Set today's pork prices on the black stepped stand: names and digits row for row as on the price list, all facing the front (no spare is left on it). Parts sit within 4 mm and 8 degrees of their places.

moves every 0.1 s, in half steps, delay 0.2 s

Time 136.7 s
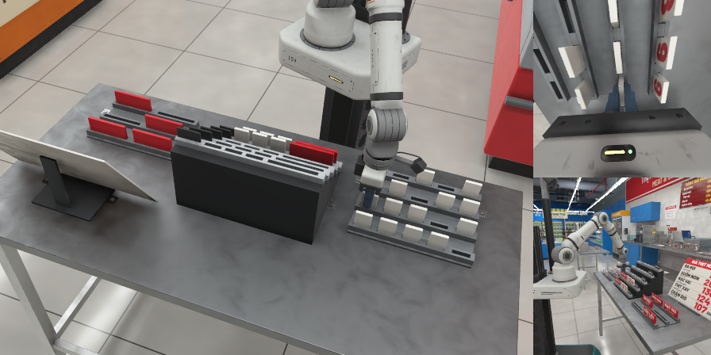C544 R563734469500600500466500406008e558606532

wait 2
R500484500
R500464500
R500436500
R496416502
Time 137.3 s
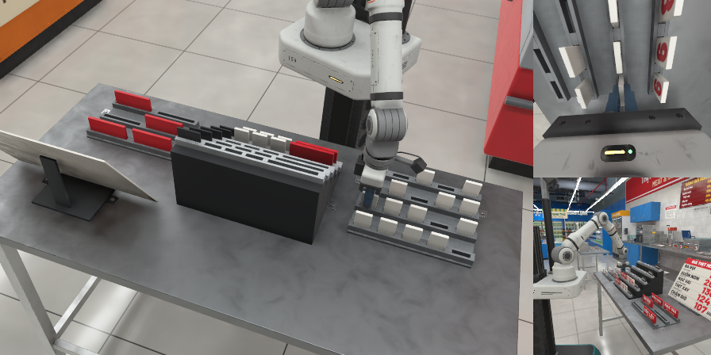C544 R563733469500600500466500406007e558605533

R479408511
R456414519
R435428525
R421444529
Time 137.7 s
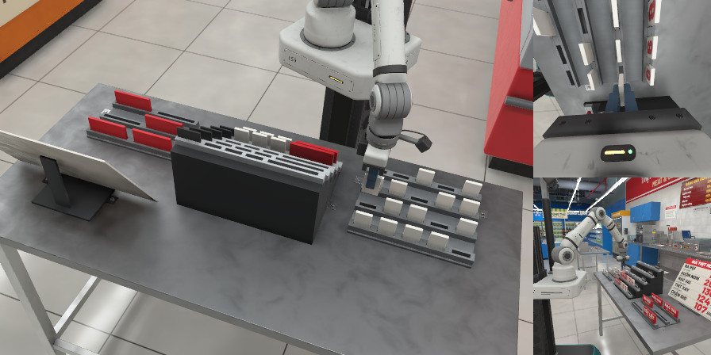C544 R563719469500600500466500406007e557596540

R413458534
R406468535
R404474536
R404480536
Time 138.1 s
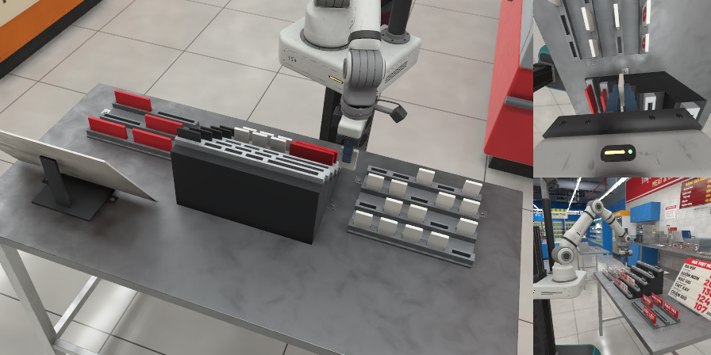C544 R548705475500600500466500406007e548587550

R404484536
R403488536
R403492536
R403496536
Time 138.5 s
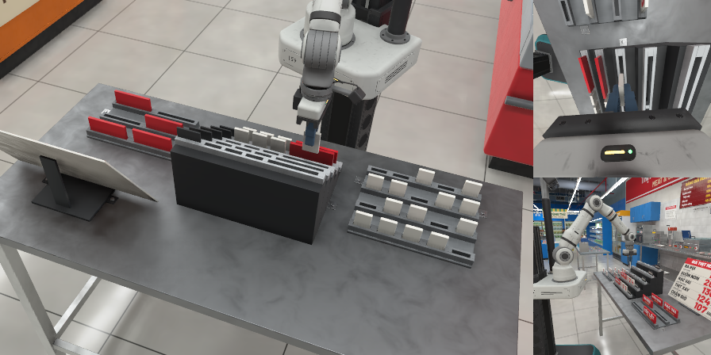C544 R525699484500600500466500406007e539583557

R403500536
R403504536
R408510534
R417516530
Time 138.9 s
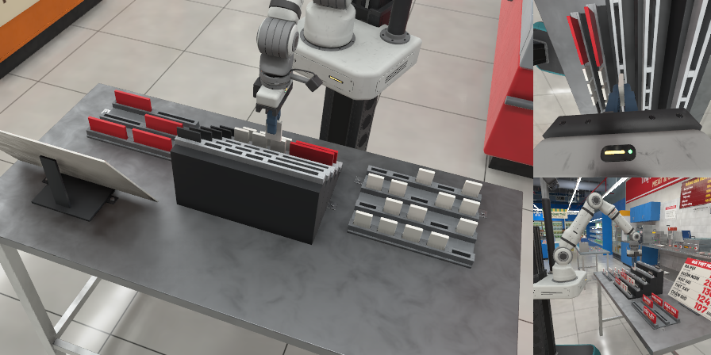C544 R504698492500600500466500406007e531581561

R436524523
R455528517501500502500
R475526508
R491520504
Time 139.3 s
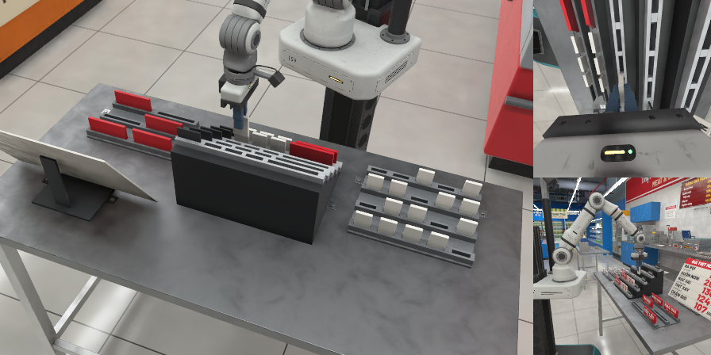C544 R486702498500600500466500406007e522583562

R498512501
R500508500
R500504500
hold
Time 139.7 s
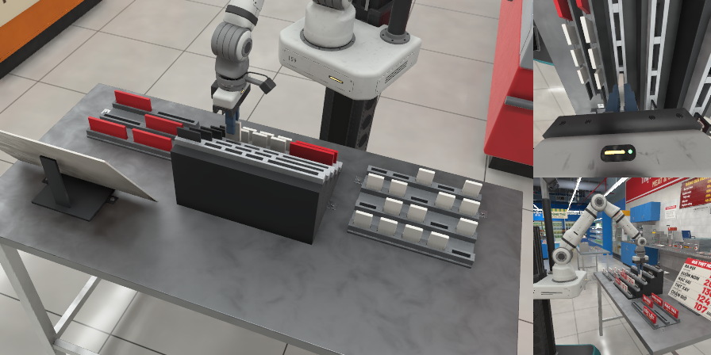C544 R483706500500600500466500406007e519585560

hold
R500506500
R500512500
R500518500
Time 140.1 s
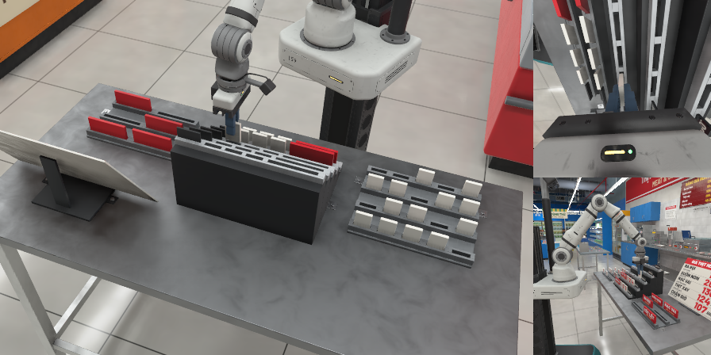C544 R483707500500600500466500406007e519585560

R500518500
R500520500
R500520500
R500514500
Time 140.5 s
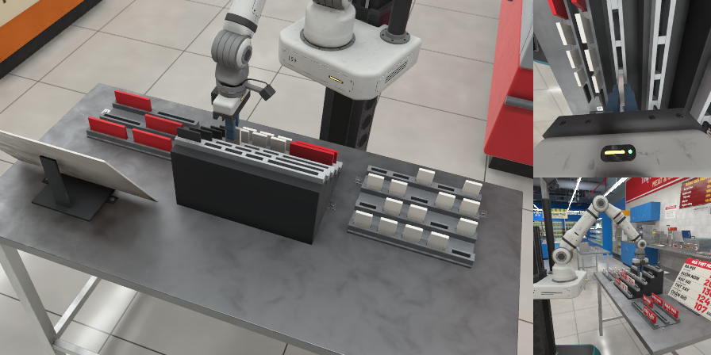C544 R483710500500600500466500406007e518587558

hold
hold
R500502500500500500513
hold
hold
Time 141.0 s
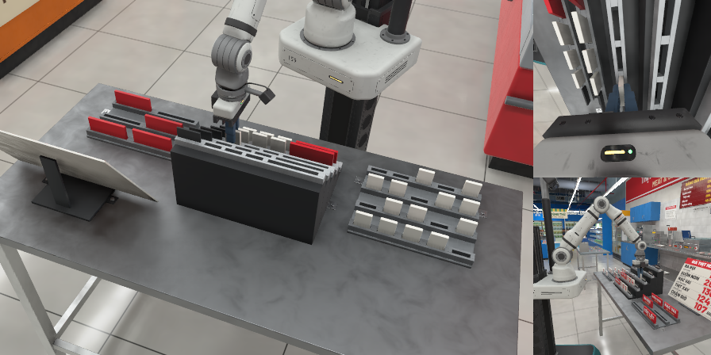C544 R483713500500600500466500406007e518588557

hold
hold
hold
hold
hold
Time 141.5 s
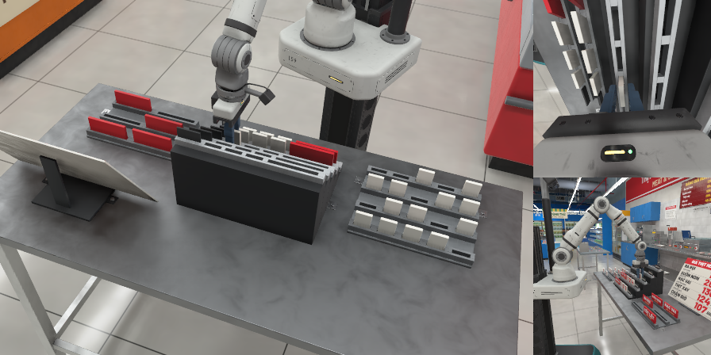C544 R483713500500600500466500406020e517588557

R500484500
R504466500
R523448497
R545442494
R573454487
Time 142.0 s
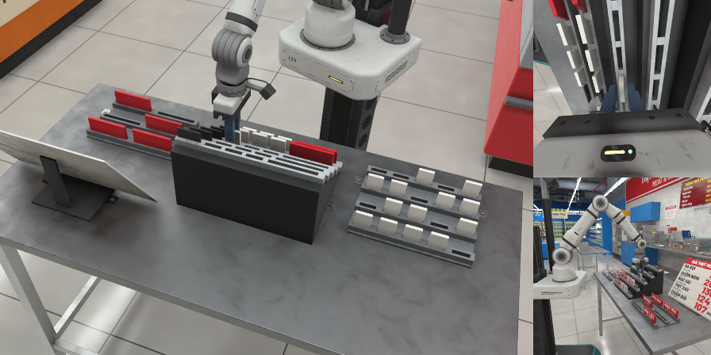C544 R483708500500600500466500406020e519587558

R593476485
R603498483
R603510483
R603518483
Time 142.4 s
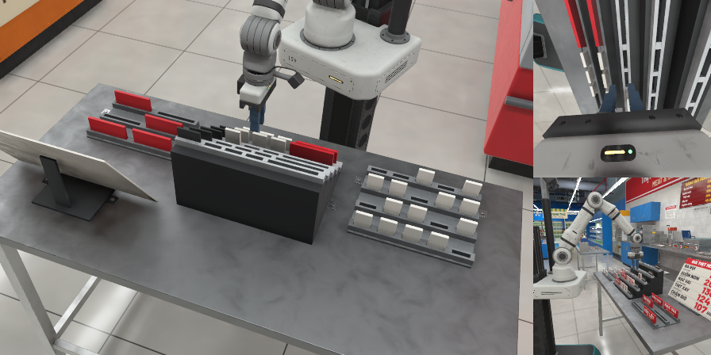C544 R500700496499600500466500406020e528581562

R603522483
R603526483
R602528483499500498500
R600530484
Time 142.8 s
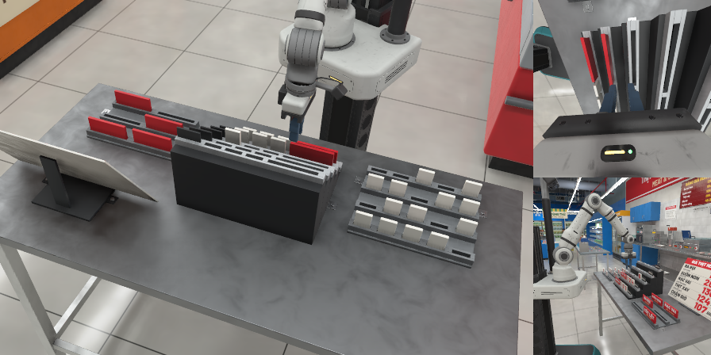C544 R523705492499600500466500406020e537581559

R599532482
R599534482
R597538483
R591538484
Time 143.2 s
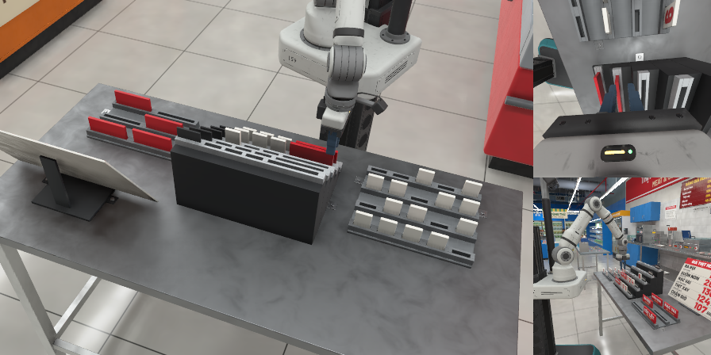C544 R544711489499600500466500406020e547584554

R584538484
R569536488
R551532492
R531524496
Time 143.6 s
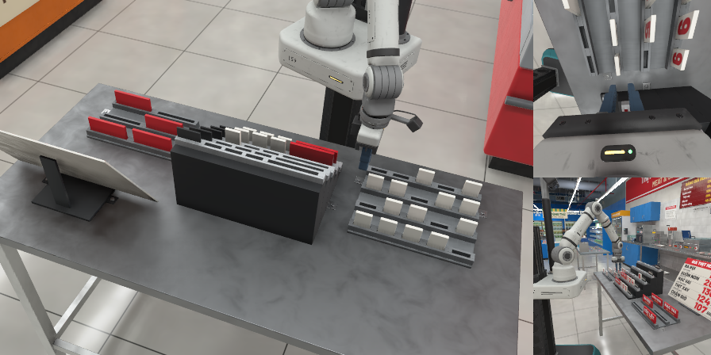C544 R563720485499600500466500406020e556589547

R516518498
R506510498
R500508500
hold
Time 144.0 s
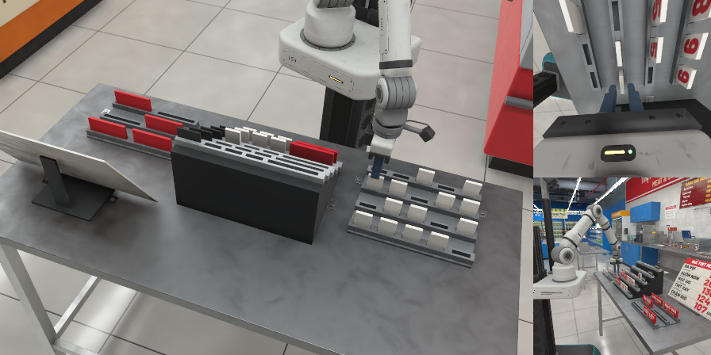C544 R569725484500600500466500406020e561593544

hold
hold
R500520500
R500540500500500500494
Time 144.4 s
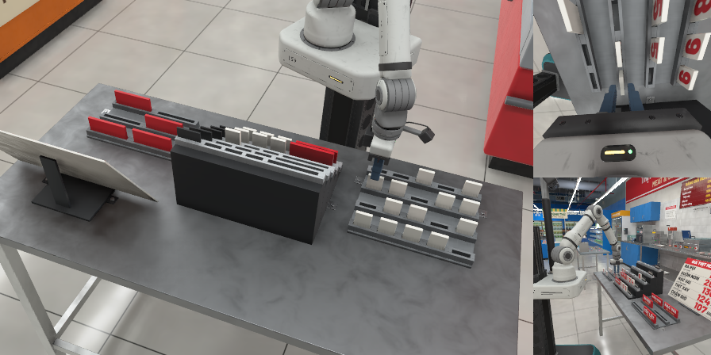C544 R569725484500600500466500406020e561594543

R500542500
R500530500
R500516500
hold
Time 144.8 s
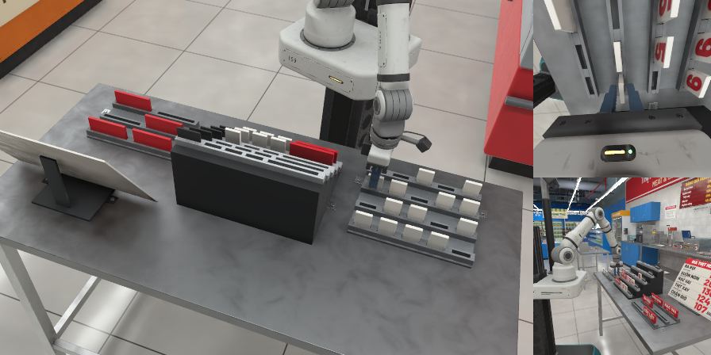C544 R569733484500600500466500406015e562597540

hold
R500498500500500500486
hold
hold
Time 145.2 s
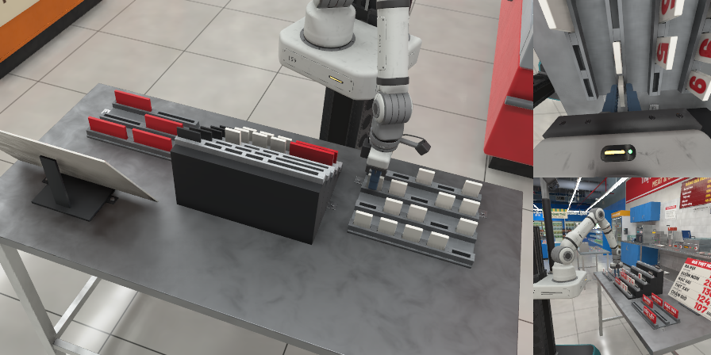C544 R569734484500600500466500406010e562599538

hold
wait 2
R498482501
R498460501
R499428503
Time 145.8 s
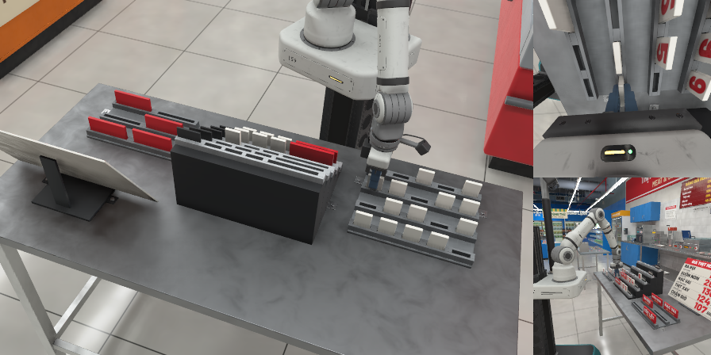C544 R569734484500600500466500406007e562599538

R493406503
R467402505
R438412508
R416434511
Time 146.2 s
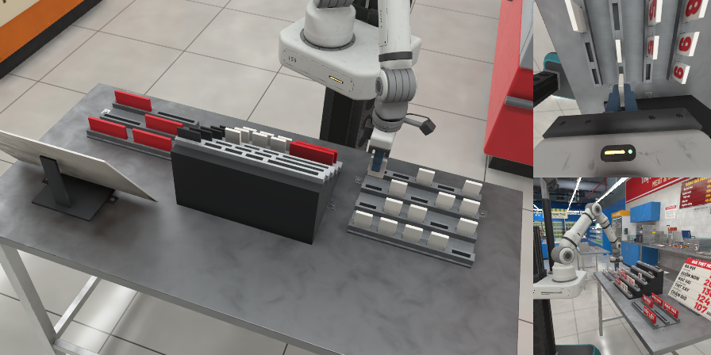C544 R568717485500600500466500406007e560591546

R402454515
R394468516
R390478516
R388486517
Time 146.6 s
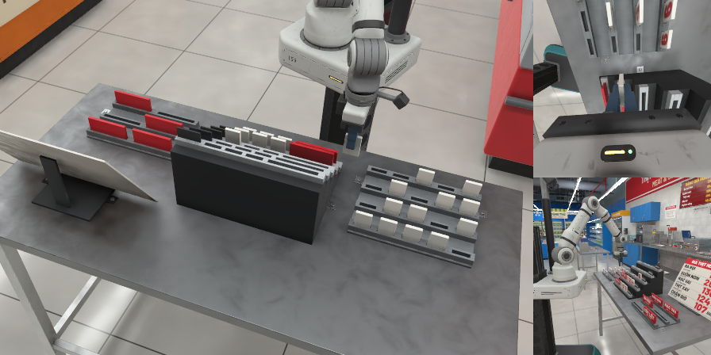C544 R549704487500600500466500406007e551582556

R388490517
R387494515
R387500515
R391506515
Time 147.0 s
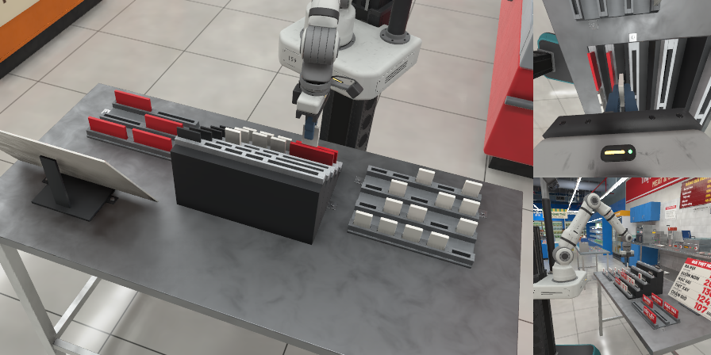C544 R528701491500600500466500406007e541580560

R398508515
R414512512
R434516508
R460516504
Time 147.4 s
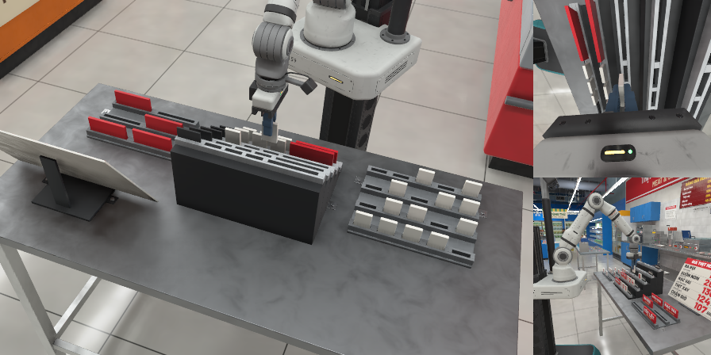C544 R502702494501600500466500406007e530582560

R480516504
R492512501
R498506501
R500502500
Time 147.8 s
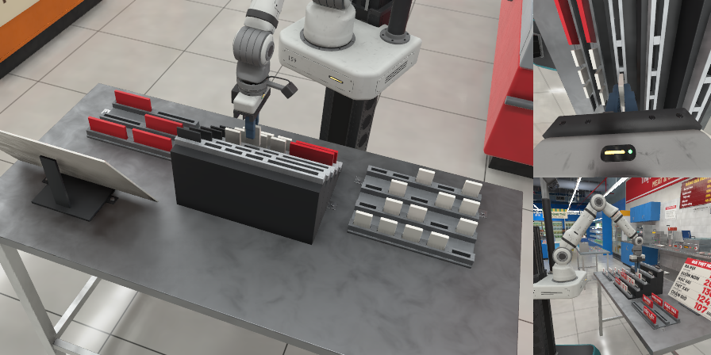C544 R494706496500600500466500406007e525584559

hold
hold
R500506500
R502512499
R502518499
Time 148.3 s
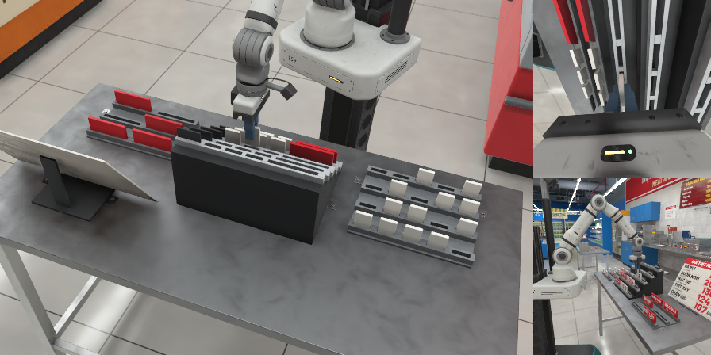C544 R494707495500600500466500406007e525585558

R500518500
R500520500
R500522500
R500514500
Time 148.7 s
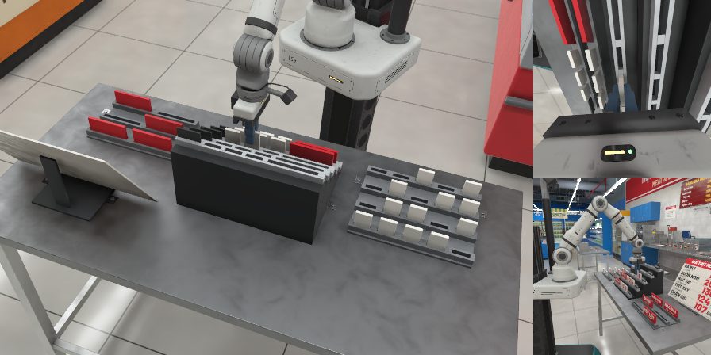C544 R494710495500600500466500406007e524586556

hold
hold
R500498500500500500513
hold
hold
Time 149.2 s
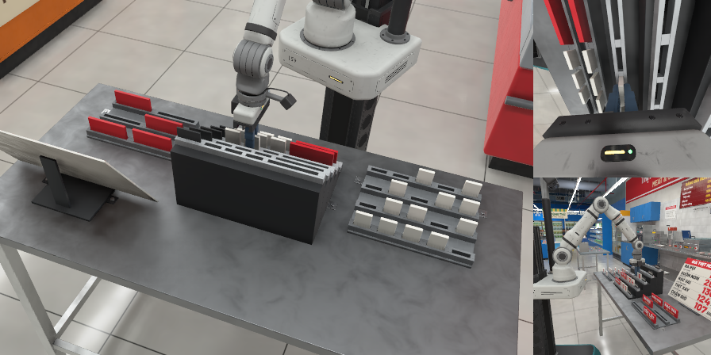C544 R494713495500600500466500406007e523587555

hold
hold
hold
R501484502
R503468501
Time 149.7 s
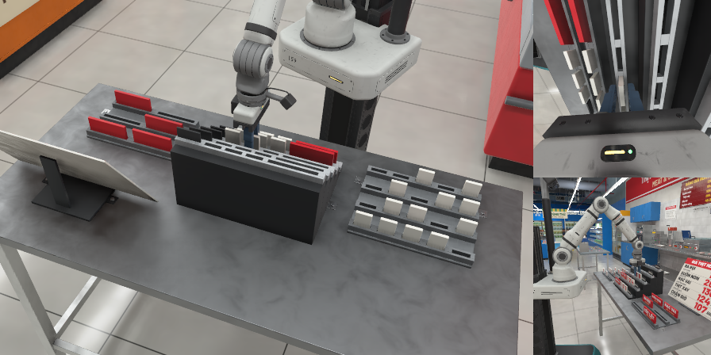C544 R494713495500600500466500406020e523587555

R509458501
R519456499
R549468499
R581484496
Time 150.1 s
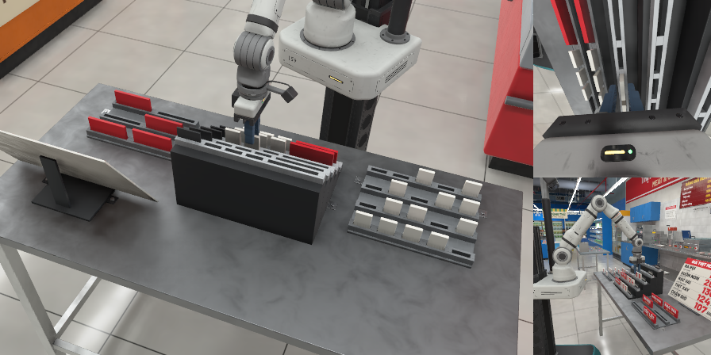C544 R495707495500600500466500406020e525585558

R600498495
R604504495
R604510495
R604514495
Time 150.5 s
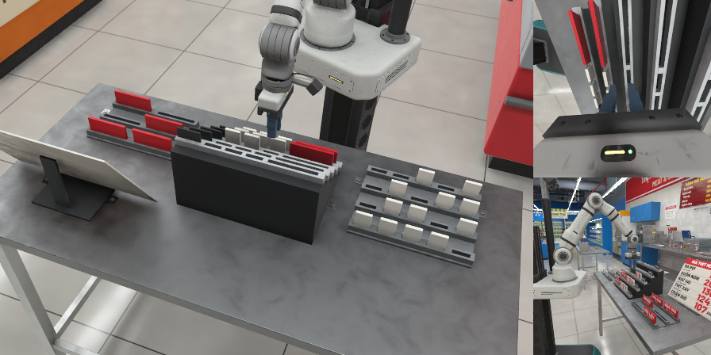C544 R510703494500600500466500406020e533581560

R604516495
R604516495
R604518495
R604520495
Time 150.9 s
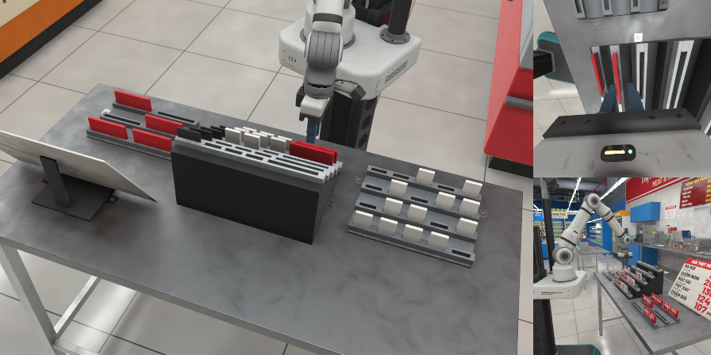C544 R530705493499600500466500406020e543581559

R604522495
R602522496
R602522496
R604524495
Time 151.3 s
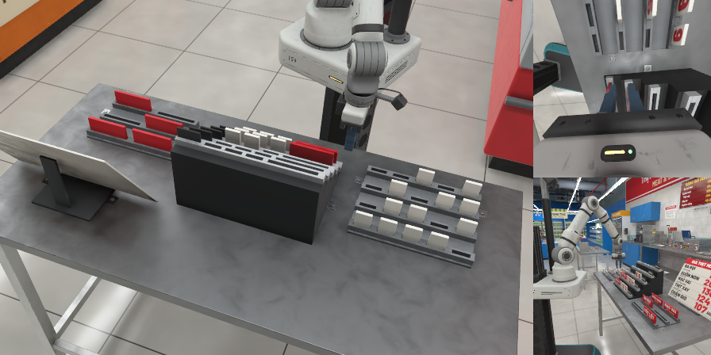C544 R555710492499600500466500406020e553582556

R604526493
R600526495
R595526495
R587528496499500498500
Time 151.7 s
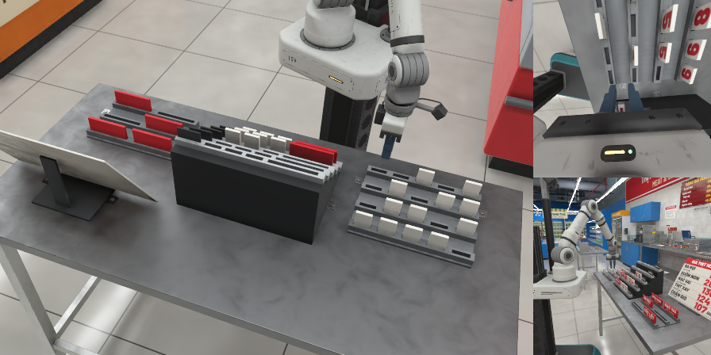C544 R575715491499600500466500406020e564587552

R573528498
R555524497
R534520499
R517516499
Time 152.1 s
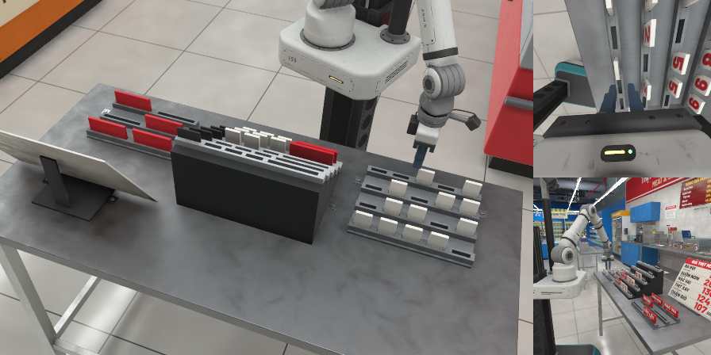C544 R594721490499600500466500406020e575592548

R506512500
R500506500
R500504500
hold
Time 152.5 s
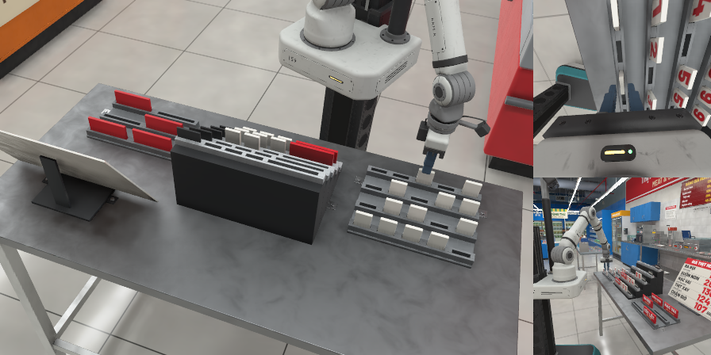C544 R601725490500600500466500406020e578595546

R500500500
hold
R498502501
R498520501
R498538501500500500494
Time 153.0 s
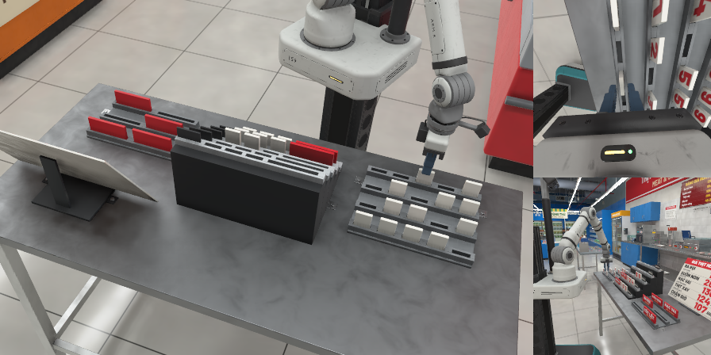C544 R601726490500600500466500406020e578595546

R500540500
R500530500
R500516500
hold
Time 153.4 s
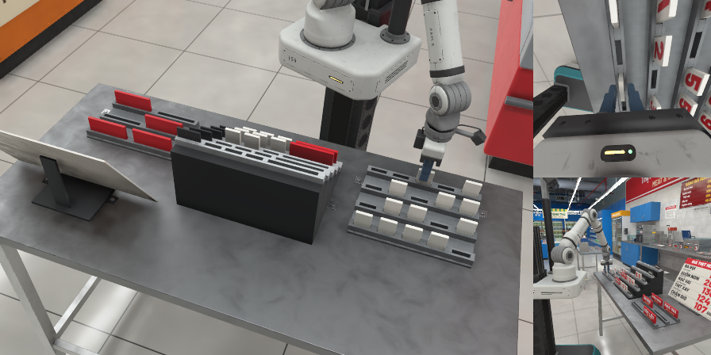C544 R601732490500600500466500406020e579599543

hold
R501500502500498500486
hold
R500500500500500500500
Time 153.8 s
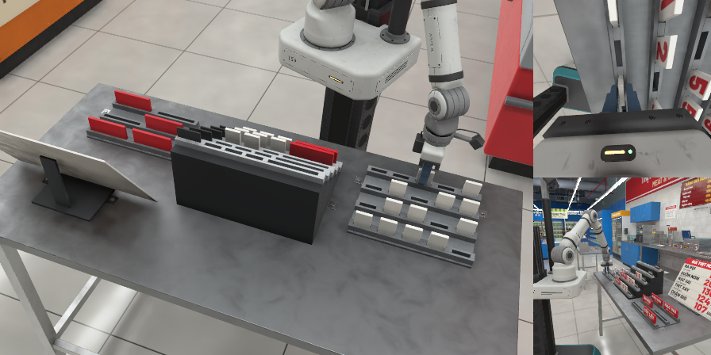C544 R601734490500600500466500406014e580600542

hold
hold
hold
R500482500
R500462500
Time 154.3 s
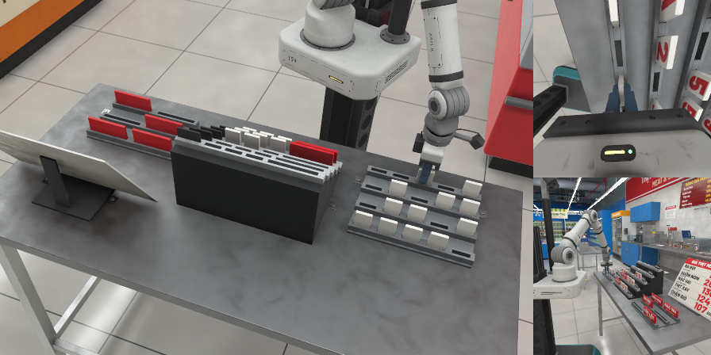C544 R601734490500600500466500406007e580600542

R498432501
R492412501
R468406502
R442416502
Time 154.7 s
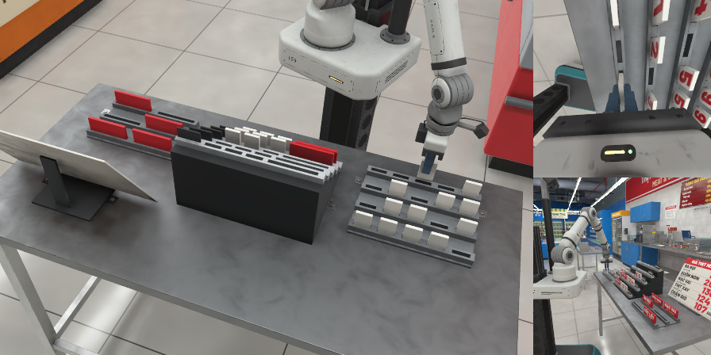C544 R601724489500600500466500406007e578596546

R418436502
R405454501
R396468500
R394476501
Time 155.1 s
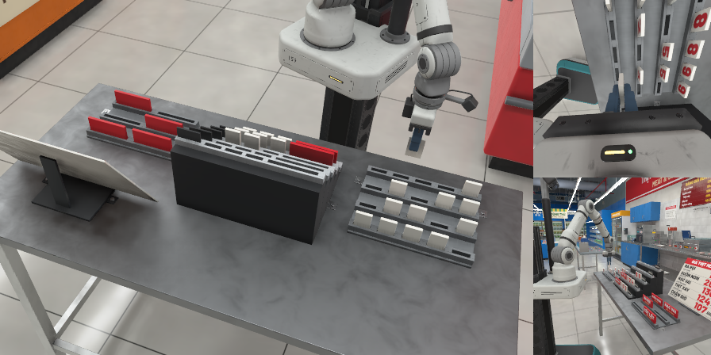C544 R587707490500600500466500406007e569585555

R392482502
R392486502
R392490500
R390494501
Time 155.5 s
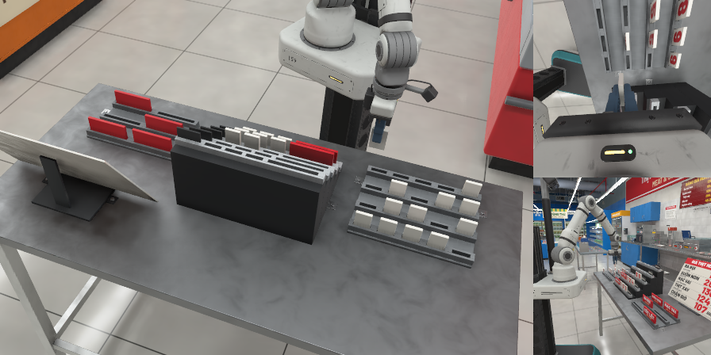C544 R567703490501600500466500406007e558581559

R390496501
R390498501
R392500500
R392504500
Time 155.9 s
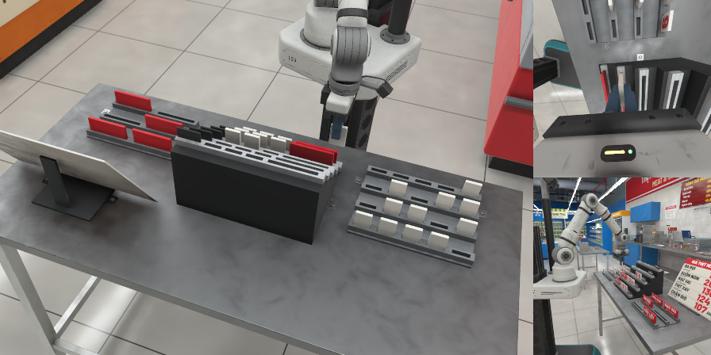C544 R540701491501600500466500406007e547579560

R396506500501502502500
R403508502
R420512501
R437514500
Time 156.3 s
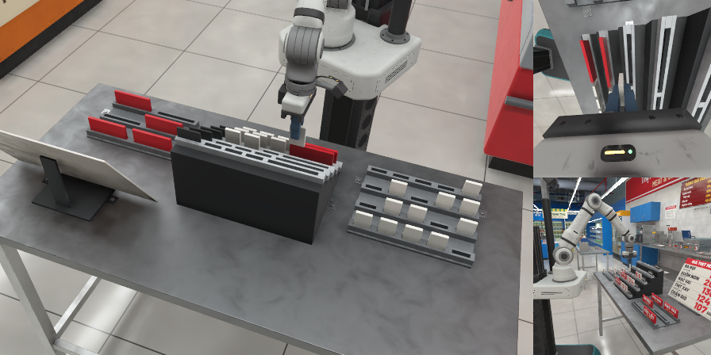C544 R520702491501600500466500406007e537581559

R461514499
R480514500
R494512500
R498506501
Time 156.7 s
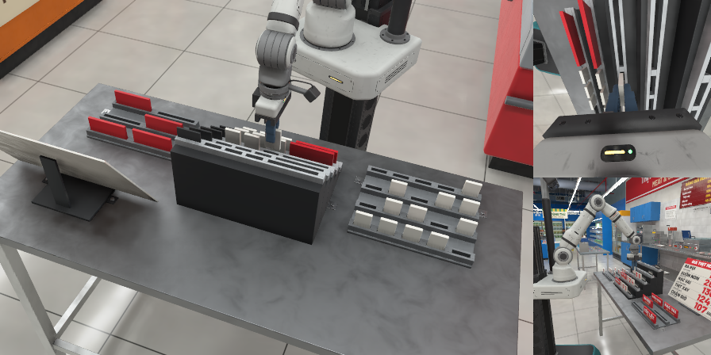C544 R506705491500600500466500406007e530584557

hold
R500500500
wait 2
R500506500
R500514500
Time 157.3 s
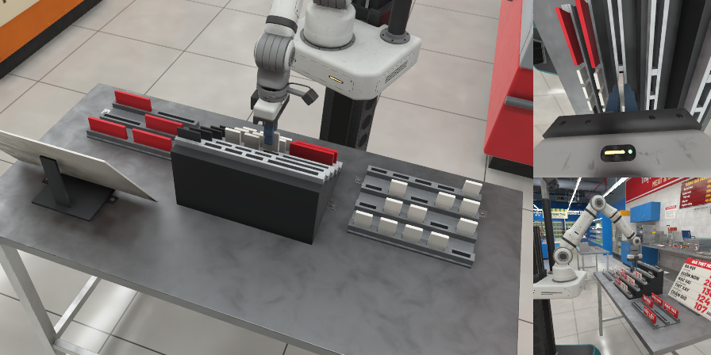C544 R505707491500600500465500406007e530585556

R500518500
R500518500
R501518502
R500520500
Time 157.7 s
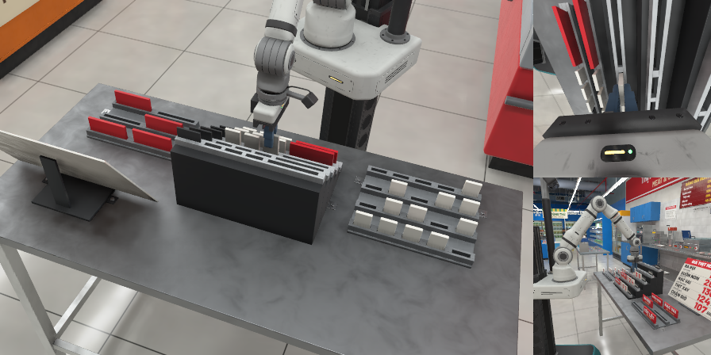C544 R505709491500600500465500406007e529586555

R500514500
hold
hold
hold
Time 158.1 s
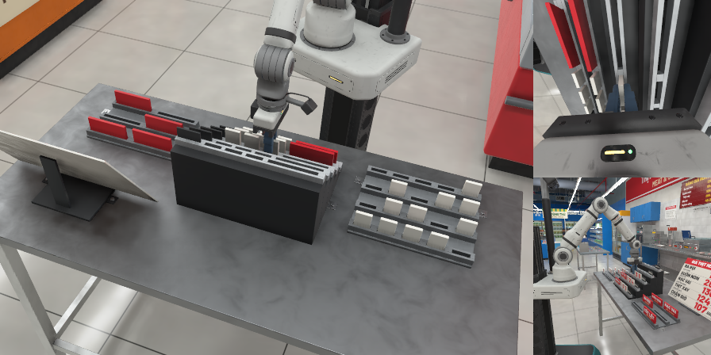C544 R505713491500600500465500406007e528587553

R500500500500500500513
hold
hold
hold
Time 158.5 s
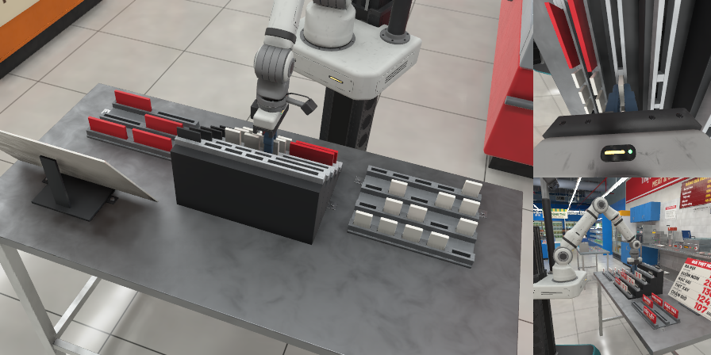C544 R505713491500600500465500406010e528587553

hold
hold
R500482500
R496464502
R478444516
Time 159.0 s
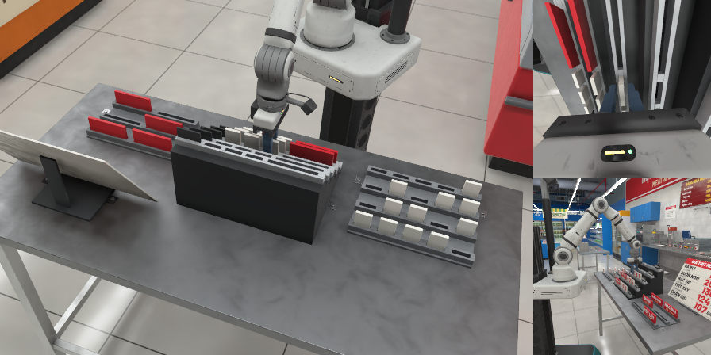C544 R505713491500600500465500406020e528587553

R457434531
R433444543
R417464550
R407482552
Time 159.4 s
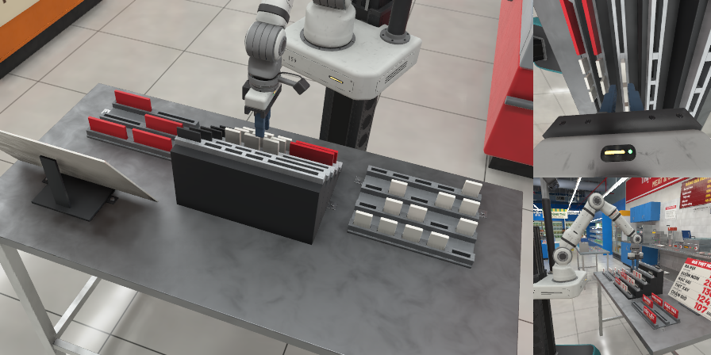C544 R499701496500600500466500406020e528582560

R404492551
R403500549
R403506547
R399512544
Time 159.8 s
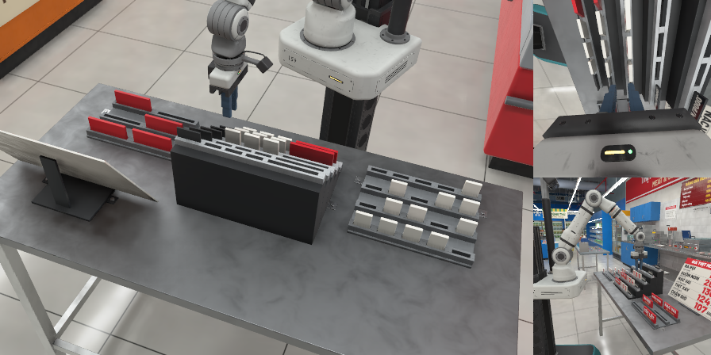C544 R481697505500600500466500406020e521580567

R399516543
R400520540
R401522537
R399526534
